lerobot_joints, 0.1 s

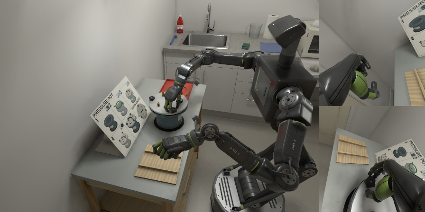R joints 87 26 -82 89 74 -62 22, 549 -2 174, -1 1 -100, 72 69 0, 40, tips 12 19 124, 25 73 125, 3 75 126, -10 43 57, -22 41 51. L joints 41 58 -25 106 32 -64 39, 594 383 219, 44 7 -89, -88 -14 -45, 24, tips 17 -20 106, 17 -74 108, 6 -44 74, -10 -40 66, -22 -39 59. Torso joints 453. Base. Camera 543 979 910, 7 -81 -59, -100 -5 -5
{"right_j1.pos": 86.8, "right_j2.pos": 25.7, "right_j3.pos": -81.7, "right_j4.pos": 89.4, "right_j5.pos": 74.3, "right_j6.pos": -62.0, "right_j7.pos": 22.3, "right_grip.pos": 42, "right_thumb_x.pos": 11.9, "right_thumb_y.pos": 18.9, "right_thumb_z.pos": 124.0, "right_index_x.pos": 25.2, "right_index_y.pos": 73.0, "right_index_z.pos": 125.2, "right_middle_x.pos": 2.7, "right_middle_y.pos": 74.9, "right_middle_z.pos": 125.9, "right_ring_x.pos": -10.2, "right_ring_y.pos": 42.5, "right_ring_z.pos": 56.8, "right_little_x.pos": -22.0, "right_little_y.pos": 41.2, "right_little_z.pos": 51.4, "left_j1.pos": 40.7, "left_j2.pos": 57.9, "left_j3.pos": -24.5, "left_j4.pos": 106.2, "left_j5.pos": 31.9, "left_j6.pos": -63.8, "left_j7.pos": 39.2, "left_grip.pos": 25, "left_thumb_x.pos": 16.6, "left_thumb_y.pos": -19.6, "left_thumb_z.pos": 106.5, "left_index_x.pos": 16.6, "left_index_y.pos": -74.1, "left_index_z.pos": 107.7, "left_middle_x.pos": 6.3, "left_middle_y.pos": -43.6, "left_middle_z.pos": 74.3, "left_ring_x.pos": -9.8, "left_ring_y.pos": -40.0, "left_ring_z.pos": 66.0, "left_little_x.pos": -21.6, "left_little_y.pos": -39.4, "left_little_z.pos": 59.2, "t1.pos": 453.1, "forward.pos": 0.0, "left.pos": 0.0, "turn_left.pos": 0.0}

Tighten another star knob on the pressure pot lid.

{"right_j1.pos": 86.8, "right_j2.pos": 25.6, "right_j3.pos": -81.8, "right_j4.pos": 89.5, "right_j5.pos": 74.2, "right_j6.pos": -62.1, "right_j7.pos": 22.7, "right_grip.pos": 61, "right_thumb_x.pos": 14.5, "right_thumb_y.pos": 10.5, "right_thumb_z.pos": 124.0, "right_index_x.pos": 24.3, "right_index_y.pos": 84.0, "right_index_z.pos": 125.3, "right_middle_x.pos": 5.3, "right_middle_y.pos": 82.6, "right_middle_z.pos": 125.4, "right_ring_x.pos": -10.2, "right_ring_y.pos": 41.5, "right_ring_z.pos": 62.9, "right_little_x.pos": -21.0, "right_little_y.pos": 39.2, "right_little_z.pos": 56.0, "left_j1.pos": 40.7, "left_j2.pos": 57.9, "left_j3.pos": -24.5, "left_j4.pos": 106.2, "left_j5.pos": 32.0, "left_j6.pos": -63.7, "left_j7.pos": 39.2, "left_grip.pos": 25, "left_thumb_x.pos": 15.9, "left_thumb_y.pos": -19.0, "left_thumb_z.pos": 107.0, "left_index_x.pos": 16.6, "left_index_y.pos": -74.0, "left_index_z.pos": 107.7, "left_middle_x.pos": 6.3, "left_middle_y.pos": -43.6, "left_middle_z.pos": 74.4, "left_ring_x.pos": -9.8, "left_ring_y.pos": -39.8, "left_ring_z.pos": 66.4, "left_little_x.pos": -21.4, "left_little_y.pos": -39.4, "left_little_z.pos": 59.3, "t1.pos": 453.0, "forward.pos": 0.0, "left.pos": 0.1, "turn_left.pos": 0.0}
